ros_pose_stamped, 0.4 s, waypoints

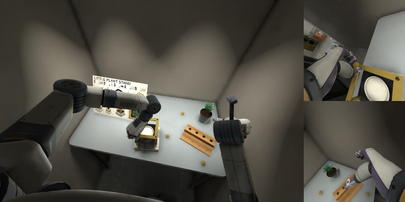R 499 -270 1161, 64 6 -76, 9 -100 0, 96, tips 15 -12 123, 21 106 124, 4 106 125, -13 107 122, -28 104 102. L 429 166 1007, 0 0 -100, 74 -68 0, 12, tips 25 -33 124, 22 -64 125, 5 -57 124, -10 -44 56, -20 -37 58. Base. Camera 127 14 1649, 65 13 -75, 19 -98 0
right_pose: {position: {x: 0.4985, y: -0.2705, z: 1.1610}, orientation: {x: -0.938, y: -0.043, z: -0.343, w: 0.017}}
right_gripper: {position: 0.0960}
right_thumb: {thumb_x: 0.0150, thumb_y: -0.0121, thumb_z: 0.1231}
right_index: {index_x: 0.0211, index_y: 0.1057, index_z: 0.1242}
right_middle: {middle_x: 0.0040, middle_y: 0.1063, middle_z: 0.1253}
right_ring: {ring_x: -0.0125, ring_y: 0.1067, ring_z: 0.1216}
right_little: {little_x: -0.0281, little_y: 0.1044, little_z: 0.1022}
left_pose: {position: {x: 0.4285, y: 0.1665, z: 1.0066}, orientation: {x: 0.916, y: 0.402, z: -0.002, w: 0.000}}
left_gripper: {position: 0.0122}
left_thumb: {thumb_x: 0.0253, thumb_y: -0.0333, thumb_z: 0.1237}
left_index: {index_x: 0.0218, index_y: -0.0640, index_z: 0.1254}
left_middle: {middle_x: 0.0054, middle_y: -0.0569, middle_z: 0.1240}
left_ring: {ring_x: -0.0101, ring_y: -0.0435, ring_z: 0.0557}
left_little: {little_x: -0.0196, little_y: -0.0373, little_z: 0.0575}
base: {forward: 0.0000, left: 0.0000, turn_left: 0.000}

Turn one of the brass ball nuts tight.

right_pose: {position: {x: 0.4983, y: -0.2699, z: 1.1608}, orientation: {x: -0.938, y: -0.044, z: -0.344, w: 0.017}}
right_thumb: {thumb_x: 0.0149, thumb_y: -0.0120, thumb_z: 0.1231}
right_index: {index_x: 0.0211, index_y: 0.1056, index_z: 0.1243}
right_ring: {ring_x: -0.0126, ring_y: 0.1067, ring_z: 0.1216}
left_pose: {position: {x: 0.4291, y: 0.1671, z: 1.0087}, orientation: {x: 0.923, y: 0.386, z: 0.001, w: 0.001}}
left_gripper: {position: 0.0001}
left_thumb: {thumb_x: 0.0203, thumb_y: -0.0640, thumb_z: 0.1097}
left_index: {index_x: 0.0206, index_y: -0.0454, index_z: 0.1183}
left_middle: {middle_x: 0.0052, middle_y: -0.0443, middle_z: 0.1164}
left_ring: {ring_x: -0.0102, ring_y: -0.0437, ring_z: 0.0553}
left_little: {little_x: -0.0187, little_y: -0.0363, little_z: 0.0591}
